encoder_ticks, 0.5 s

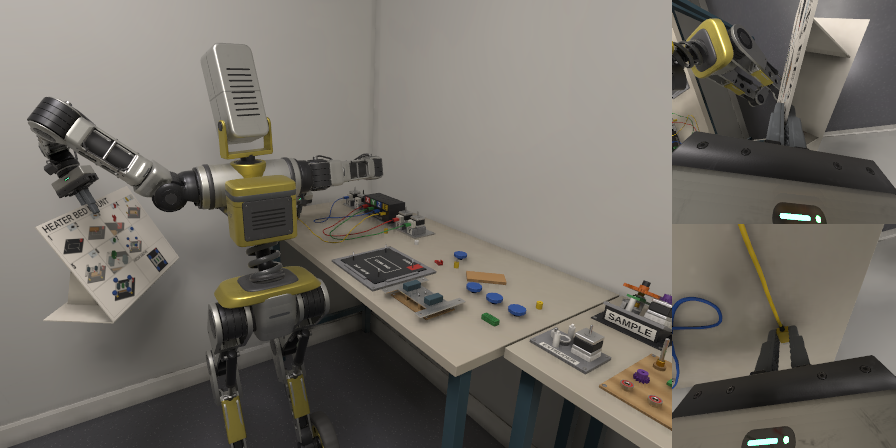R joints 78 71 -91 116 -116 65 -131, 455 -301 31, 39 2 -92, -5 100 0, 15. L joints 10 134 -28 107 -33 95 138, 219 420 221, -39 -33 -86, 44 75 -49, 3. Torso joints 339. Base. Camera -1132 318 573, 84 -43 -32, -46 -89 0
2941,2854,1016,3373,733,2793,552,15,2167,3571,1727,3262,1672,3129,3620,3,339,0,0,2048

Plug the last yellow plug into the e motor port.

3021,2880,1087,3343,847,2945,619,0,2167,3570,1728,3260,1674,3132,3619,0,339,0,0,2048
